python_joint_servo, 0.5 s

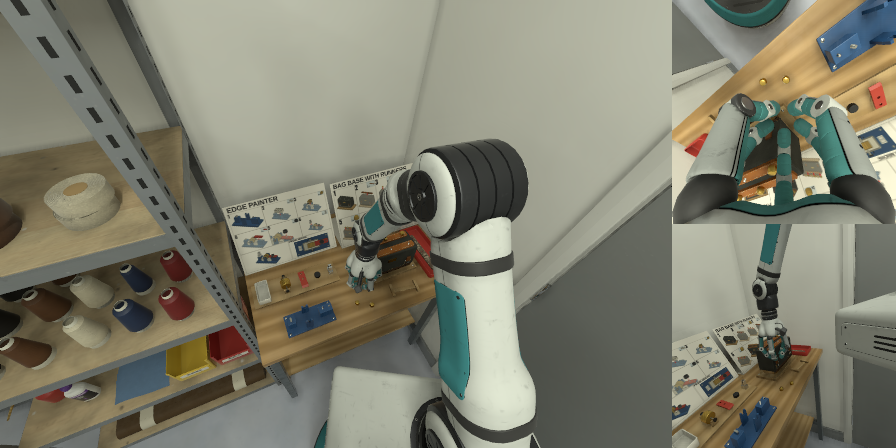R joints -21 32 119 0 29 -7, 479 163 166, 0 0 -100, 88 48 0, 27, tips 0 -21 146, 20 -7 146, 12 17 146, -13 18 146, -20 -7 146. Torso joints 829. Base. Camera 20 197 953, 66 8 -75, 12 -99 0
arm.servo_j([-0.371, 0.559, 2.082, -0.005, 0.500, -0.121])
arm.gripper.move(0.027)
arm.move_thumb(0.000, -0.021, 0.146)
arm.move_index(0.020, -0.007, 0.146)
arm.move_middle(0.012, 0.017, 0.146)
arm.move_ring(-0.013, 0.018, 0.146)
arm.move_little(-0.020, -0.007, 0.146)
torso.move(0.829)
base.move(0.000, 0.000, 0.000)

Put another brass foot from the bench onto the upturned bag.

arm.servo_j([-0.375, 0.792, 2.020, -0.004, 0.330, -0.118])
arm.move_ring(-0.012, 0.017, 0.146)
arm.move_little(-0.020, -0.006, 0.146)
